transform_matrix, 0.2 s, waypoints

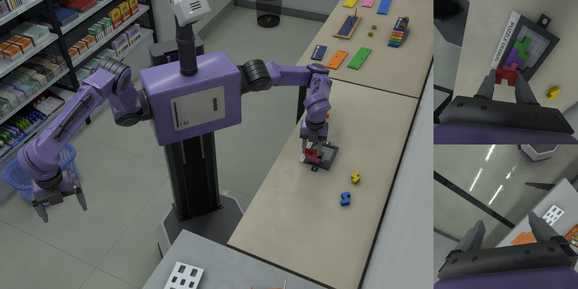R 472 -496 295, 0 0 -100, 0 100 0, 94. L 333 357 68, 1 -2 -100, 55 84 -1, 42. Base. Camera 1346 -318 1233, -70 21 -69, 34 94 -6
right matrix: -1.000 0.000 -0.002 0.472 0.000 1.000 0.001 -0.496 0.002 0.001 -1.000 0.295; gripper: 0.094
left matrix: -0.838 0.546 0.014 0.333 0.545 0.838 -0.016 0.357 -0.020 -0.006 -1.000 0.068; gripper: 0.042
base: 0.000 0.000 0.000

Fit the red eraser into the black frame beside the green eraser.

right matrix: -1.000 0.000 0.001 0.472 0.000 1.000 0.000 -0.496 -0.001 0.000 -1.000 0.295
left matrix: -0.727 0.687 0.007 0.298 0.687 0.727 0.004 0.410 -0.003 0.007 -1.000 0.059; gripper: 0.037
